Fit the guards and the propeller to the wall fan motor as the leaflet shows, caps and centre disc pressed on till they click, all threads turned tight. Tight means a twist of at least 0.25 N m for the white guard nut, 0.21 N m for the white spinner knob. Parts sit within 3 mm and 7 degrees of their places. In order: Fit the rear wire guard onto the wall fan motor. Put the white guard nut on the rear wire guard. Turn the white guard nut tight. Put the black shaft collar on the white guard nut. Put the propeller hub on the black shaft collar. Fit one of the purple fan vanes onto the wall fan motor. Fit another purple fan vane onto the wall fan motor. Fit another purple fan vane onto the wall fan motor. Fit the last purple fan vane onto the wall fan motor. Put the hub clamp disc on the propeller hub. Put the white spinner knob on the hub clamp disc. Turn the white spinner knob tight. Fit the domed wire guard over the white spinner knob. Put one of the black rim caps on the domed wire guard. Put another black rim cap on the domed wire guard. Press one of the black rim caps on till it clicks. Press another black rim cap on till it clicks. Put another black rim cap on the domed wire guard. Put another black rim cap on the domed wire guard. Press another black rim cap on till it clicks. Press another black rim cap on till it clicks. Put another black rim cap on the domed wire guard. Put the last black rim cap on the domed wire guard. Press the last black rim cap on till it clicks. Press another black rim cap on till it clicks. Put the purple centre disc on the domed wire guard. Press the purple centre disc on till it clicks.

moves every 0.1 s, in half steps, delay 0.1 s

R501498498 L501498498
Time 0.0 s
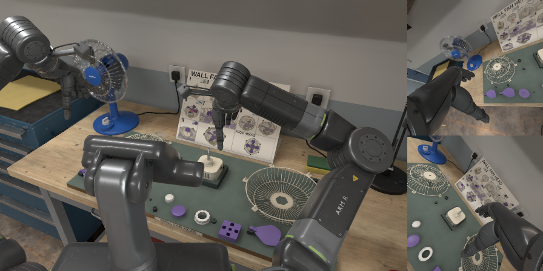C533 R508611423500600500500500600096t515488623i521606624m504606625r487607622l472604602e577592373 L413588424500600500500500400096t515512623i521394624m504394625r487393622l472396602e360582358

B501502495
B504508483
B507516467
B511523453
B514528442
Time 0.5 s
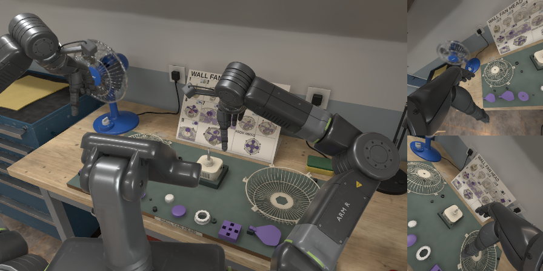C533 R512611422499600500507500600096t515488623i521606624m504606625r487607622l472604602e577592369 L418588430500600500493500400096t515512623i521394624m504394625r487393622l472396602e360582366

B515531435
B516532431
B516530435
B514528441
B511523450
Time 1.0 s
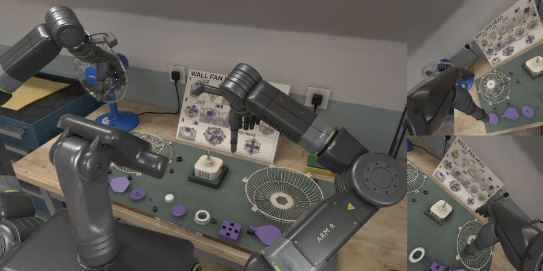C533 R521611420500600500531500595096t515488623i521606624m504606625r487607622l472604602e573592352 L431588450500600499469500405096t515512623i521394624m504394625r487393622l472396602e361582400

B508517464
B504509481
hold
hold
hold
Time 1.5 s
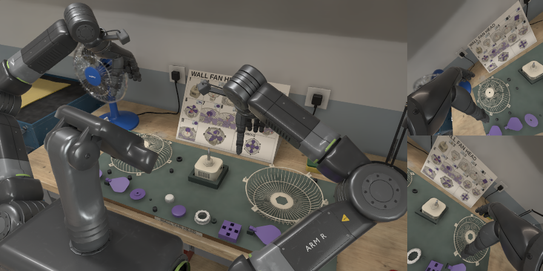C533 R525611417500600500540500592096t515488623i521606624m504606625r487607622l472604602e570592343 L439588455500600500460500408096t515512623i521394624m504394625r487393622l472396602e365581416

hold
hold
hold
hold
hold
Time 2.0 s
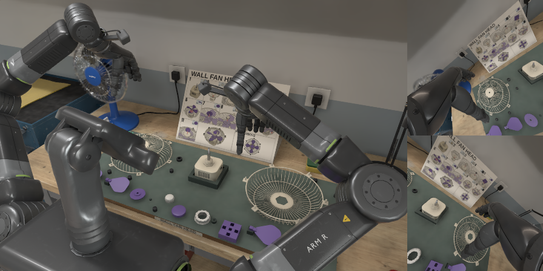C533 R525611417500600500539500592096t515488623i521606624m504606625r487607622l472604602e569592344 L439588455500600499460499408096t515512623i521394624m504394625r487393622l472396602e365582416

L500498496
R501500498 L501500498
Re501496498 L500500500e497496501
Re502490496 Le494490499
Re503486495 Le490484497
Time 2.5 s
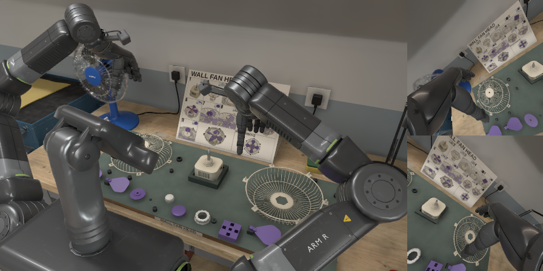C533 R526611418500600500539500592096t515488623i521606624m504606625r487607622l472604602e569591344 L439588456500600500460500408096t515512623i521394624m504394625r487393622l472396602e364581416

R500502496e503484493 Le488484497
Re502480492 Le488480497
Re502478492 L501502498e488478497
Re502476492 Le487476496
Re503476493 Le487476496
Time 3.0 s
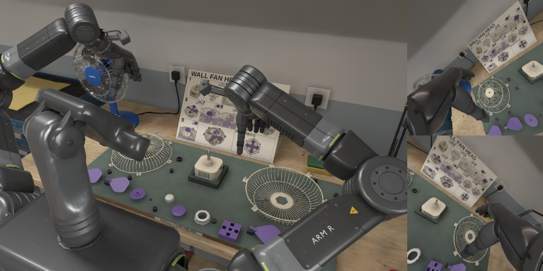C533 R526611417500600500540500592096t515488623i521606624m504606625r487607622l472604602e570586342 L439588455500600500460500408096t515512623i521394624m504394625r487393622l472396602e361576415

Re503476493 Le487474496
Re503476493 Le488474497
Re503476495 L499498497e488476497
R499498497e503476495 L499498497e490476497
Re502478496 Le492478498
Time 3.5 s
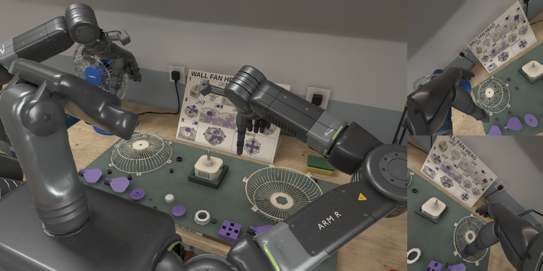C533 R526611417500600500540500592096t515488623i521606624m504606625r487607622l472604602e571580340 L439588455500600500460500408096t515512623i521394624m504394625r487393622l472396602e358569414

Re502482496 L499496497e492480498
R501496498e501486498 Le494484499
Re501490498 Le496488500
L499496497
hold
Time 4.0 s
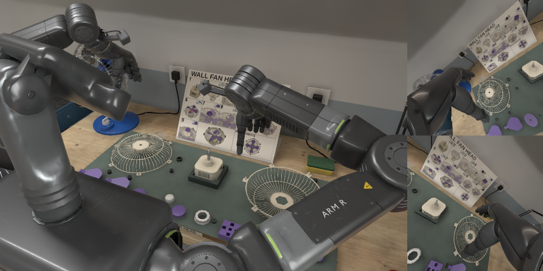C533 R525611417500600500540500592096t515488623i521606624m504606625r487607622l472604602e571575339 L439588455500600499460499408096t515512623i521394624m504394625r487393622l472396602e356564414

hold
hold
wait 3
Li499500500m500513500r500505501
Li497500500m500539491r500528499l501515506
Li495500500m501557468r501560478l505546502
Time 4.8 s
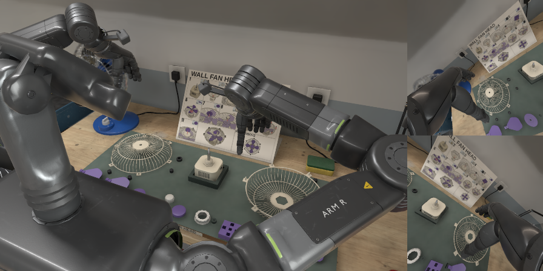C533 R526611417500600500540500592096t515488623i521606624m504606625r487607622l472604602e571575339 L439588455500600500460500408096t515512623i521394624m504396625r487394622l472396602e356564413

Li495500500m502547453r502559452l507563478
Lm502524459r503535447l506548454
Lr502509466l503520458
Ll501502479
Ll500499493
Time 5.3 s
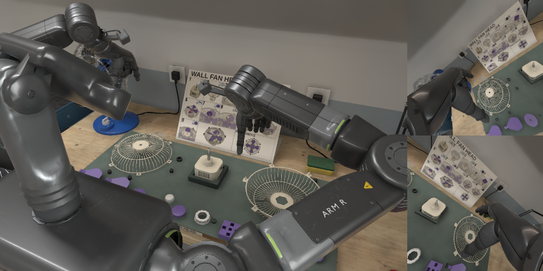C533 R526611417500600500540500592096t515488623i521606624m504606625r487607622l472604602e571575339 L439588455500600500460500408072t515512623i515395624m506457576r490460569l478462567e356564413

Lr500500499l500499497
Rm500499500 Ll500499497
Ri498500500m500488501r500494501l500499500
Ri496500500m500457488r500467498l502482507
Ri495500500m502442464r502438474l505451500
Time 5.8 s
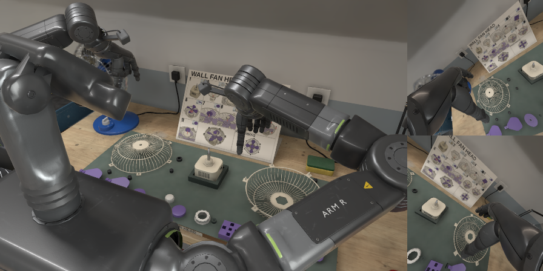C533 R525611417500600500540500592096t515488623i520606624m504599626r487603622l472603603e571575339 L439588455500600500460500408072t515512623i515395624m506457574r490460566l478461560e356564413

Rm502455454r502444453l507437475
Ri498500500m502479465r503468451l505455455
Rl503483458
Rm500498493r500499491l500499479
Rm500500495r501500498l501500496
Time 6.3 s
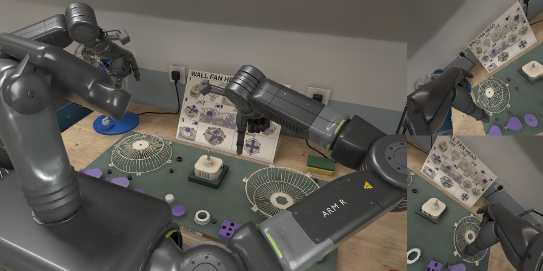C533 R525611417500600500540500592072t515488623i516605624m506543579r490539570l478538564e571575339 L439588455500600500460500408072t515512623i515395624m506457575r490460566l478461560e356564413

Rr501500498l501500498
R511504492500502500500t500505501i500495501r500501496l501501498 L512504497t500495502i500511502
R528516483501504503500t500511501i499489501 L531516495500502500500t500489502i500517502
R551530473502510505500t500512501i500489501 L557528492499506497500t500489501i500516501
R573540464504516506500t500513500i500487500 L579540489497510496500t500488500i500511500
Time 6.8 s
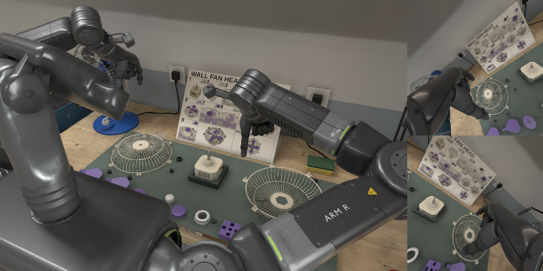C533 R529613415499600500542500591060t515495624i515597625m506544574r490540567l479539560e573576336 L443591455500600499459500409058t515505625i515408626m506457574r490460566l478461560e358564415

R584548459505522509500t500512500i500487500e531534417 L593546487498512495500t500490500i500511500e555498529
R586552455506526510500t500513500i500487500 L596550489498512495500t500489500i500505500e559500529
R586552455508526511500t500508500i500493500r500500499 L594550490499514493500t500489500i500504500e562508528
R583554456508528511500t501522498i502480498m500500497r500500497l500500498 L591554491497514492500t500496500i500505500r500500499
R581554457509528509500t500502500i500499500m501500500r500500499l500499500 L589550490497514492500t501483498i502521497m500500497r500500498l501500498
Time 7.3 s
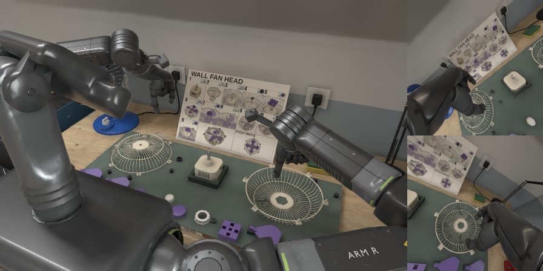C533 R552628405490599507561500579035t515512624i515580625m506544574r490540566l479539560e580586315 L469604453505600497449499414036t515489625i515419626m506457574r490460566l478461560e373565422

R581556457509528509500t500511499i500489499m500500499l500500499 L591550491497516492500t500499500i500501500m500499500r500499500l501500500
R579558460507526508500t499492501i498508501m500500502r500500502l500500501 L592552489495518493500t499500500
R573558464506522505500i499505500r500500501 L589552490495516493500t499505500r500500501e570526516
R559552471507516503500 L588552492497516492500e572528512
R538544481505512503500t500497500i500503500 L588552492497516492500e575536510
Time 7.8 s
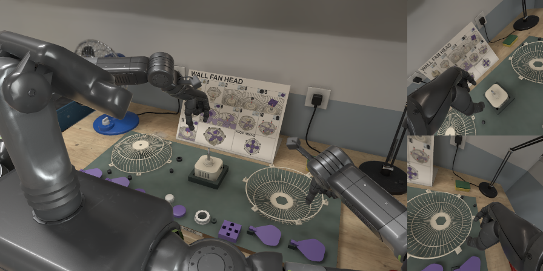C533 R574644395486597517578500563030t515516625i515577625m506544574r490540566l479539559e581595295 L495619450509599491436499423032t515485624i515421626m506456574r490460566l479461559e393572428

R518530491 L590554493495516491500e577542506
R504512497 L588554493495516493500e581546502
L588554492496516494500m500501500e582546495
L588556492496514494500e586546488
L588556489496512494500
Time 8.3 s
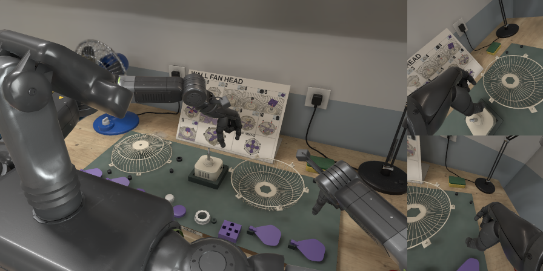C533 R578650393485597519580500560032t515514625i515579625m506544574r490540566l479539560e580596291 L523636447513598483424499435032t515485624i515421626m506457574r490460566l479461559e419586429

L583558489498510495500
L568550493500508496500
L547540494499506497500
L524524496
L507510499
